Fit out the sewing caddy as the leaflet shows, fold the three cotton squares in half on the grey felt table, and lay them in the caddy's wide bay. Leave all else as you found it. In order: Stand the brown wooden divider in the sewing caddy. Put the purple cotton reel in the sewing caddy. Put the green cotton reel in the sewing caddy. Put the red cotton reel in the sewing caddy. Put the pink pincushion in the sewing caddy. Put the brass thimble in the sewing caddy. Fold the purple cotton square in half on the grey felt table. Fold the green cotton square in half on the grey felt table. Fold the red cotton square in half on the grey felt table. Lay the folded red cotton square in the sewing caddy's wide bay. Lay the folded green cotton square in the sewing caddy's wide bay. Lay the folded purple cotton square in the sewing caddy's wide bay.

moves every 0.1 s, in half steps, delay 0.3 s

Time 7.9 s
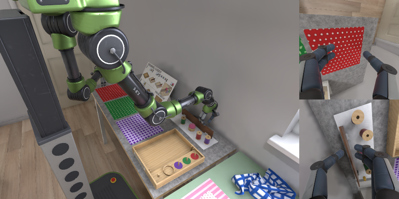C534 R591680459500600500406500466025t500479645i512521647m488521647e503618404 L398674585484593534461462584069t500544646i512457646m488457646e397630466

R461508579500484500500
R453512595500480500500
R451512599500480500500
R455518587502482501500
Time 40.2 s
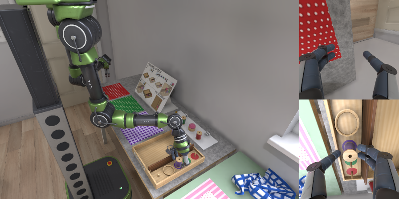C534 R539690393500600502450498586041t500470645i512528646m488529646e444630414 L399674628489593536473462589069t500544646i512457646m488457646e383630511

R507438538496486500500
R513444570496474500500t500499500
R521460599496462500500m500501500
R527472618498456499500
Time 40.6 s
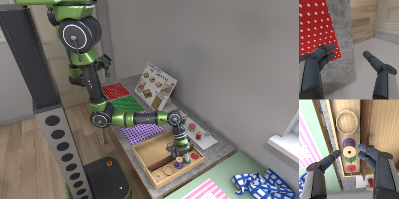C534 R539685394500600502449498586042t500470645i512529646m488529646e444630414 L399674628489593536473462589069t500544646i512457646m488457646e383630511

R528482629500452500500
R529486635502450501500
R530490637502450501500
R533494641502450501500
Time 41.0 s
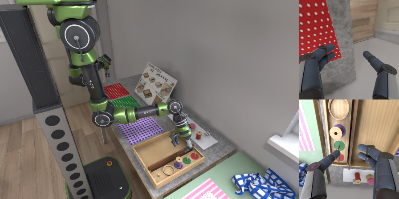C534 R543679410500600499433501574044t500469645i512530646m488530646e445630415 L399674628489593536473462589069t500544646i512457646m488457646e383630511

R531496644503450499500
R534498648501450498500
R533502653501450498500
R535506658502450501500
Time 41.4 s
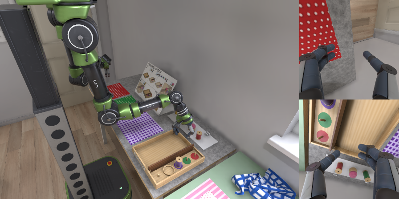C534 R548677432500600499415500553044t500469645i512530646m488530646e450629418 L399674628489593536473462589069t500544646i512457646m488457646e383630511

R536510665502452501500
R536512661503454499500
R533514653503458499500
R528520625503464499500
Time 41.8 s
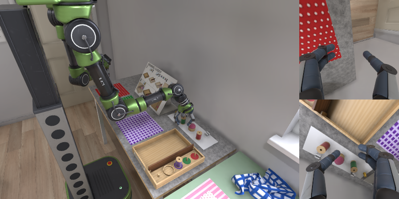C534 R554678456500600499404500527044t500469645i512530646m488530646e458628424 L399674628489593536473462589069t500544646i512457646m488457646e383630511

R518526591503474499500
R510526555503484499500
hold
hold
